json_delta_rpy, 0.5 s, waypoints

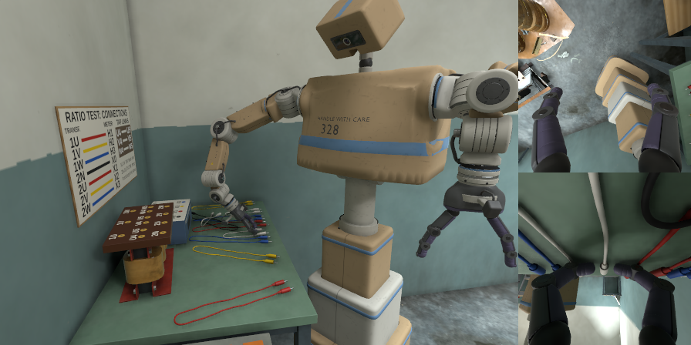R 91 -408 2, -48 43 -76, -66 -75 0, 25, tips 0 -21 130, 0 20 130. L 251 330 236, 0 0 -100, 47 -88 0, 126, tips 0 75 146, 0 -74 147. Base. Camera 880 400 531, -69 -69 -23, -70 71 -3

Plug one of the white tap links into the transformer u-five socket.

{"right": {"position": {"x": -6.4, "y": 5.4, "z": -1.4}, "thumb": {"thumb_x": 0.0, "thumb_y": 0.7, "thumb_z": -0.7}, "index": {"index_x": 0.0, "index_y": -0.9, "index_z": 0.1}}, "left": {"position": {"x": 0.7, "y": -0.6, "z": -0.8}, "rotation": {"roll": 0.0, "pitch": 0.1, "yaw": -0.3}}, "base": {"forward": 0.1, "left": -0.1, "turn_left": 0.1}}
